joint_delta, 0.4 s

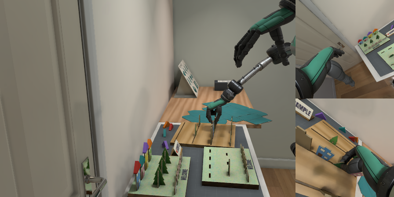R joints 54 71 -86 109 28 -45 72, 455 -307 78, 1 0 -100, 99 -10 1, 0, tips 15 39 125, 24 53 126, 7 54 126, -10 40 65, -21 39 59. L joints -4 79 51 116 86 -102 18, 348 430 506, 0 0 -100, -100 -1 0, 96, tips 15 12 123, 21 -106 124, 4 -106 125, -13 -107 122, -28 -104 102. Torso joints 387. Base. Camera 485 1252 621, 20 -95 -25, -98 -20 -4

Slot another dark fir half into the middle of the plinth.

R505506503509509494493501t502514495i498492497m499495497r500500496l501500496 B500500500
